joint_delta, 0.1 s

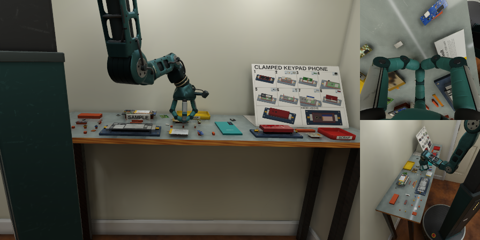R joints -26 4 94 -26 -70 -143, 430 112 30, -5 -7 -100, -98 18 4, 5, tips 0 -10 136, 10 6 137, -9 5 136. Torso joints 723. Base. Camera -186 -544 296, 65 71 -28, 75 -67 3

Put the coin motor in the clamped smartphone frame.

R477484542496467510495t500502499i495497497m504498497 B500500500
